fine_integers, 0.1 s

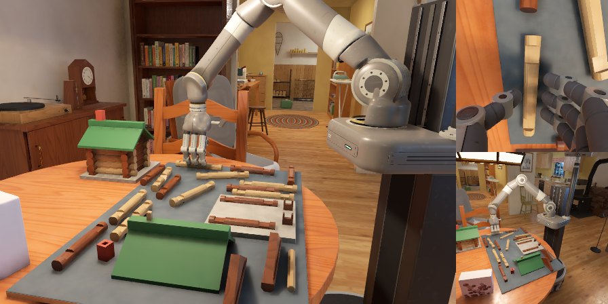R 539 -342 54, -1 0 -100, 31 95 0, 30, tips 0 -28 176, 30 25 178, 0 25 178, -30 25 178. Base. Camera 497 832 404, -5 -96 -27, -100 5 2
53858,-34170,5411,-4975,-30944,33,2987,0,-2771,17564,3034,2546,17810,0,2546,17810,-3034,2547,17810,0,0,0

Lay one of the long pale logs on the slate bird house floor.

53823,-34209,4079,-4976,-30978,60,2962,0,-2844,17556,3034,2548,17803,0,2548,17803,-3034,2549,17802,-11,0,0
